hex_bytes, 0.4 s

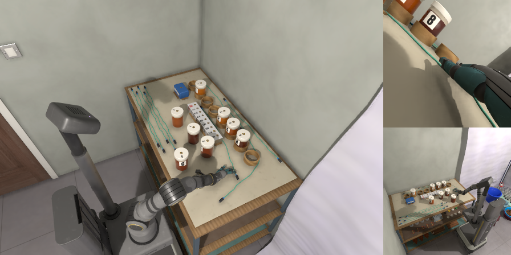R 192 1197 731, 37 89 26, 83 -45 33, 18, tips 58 74 73, 25 100 97, 5 108 102. Base. Camera 1187, 0 73 68, 100 0 0

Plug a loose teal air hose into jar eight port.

80A8D872981C81084BB3E80080080081A88D7A77F98BD796800800800
